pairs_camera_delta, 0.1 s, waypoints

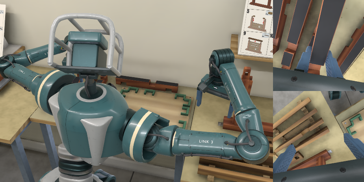R 284 63 1124, 2 81 58, -81 -33 48, 110. L -296 -54 1544, 2 81 58, -100 -4 9, 30. Base. Camera 948, -2 -81 -58

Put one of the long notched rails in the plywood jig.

R: position x=+0 y=+1 z=+0 | L: position x=+103 y=+15 z=-26 rotation rx=-0.5 ry=-18.5 rz=-12.9 grip=-15 | base forward=+0 left=+0 turn_left=+0.0
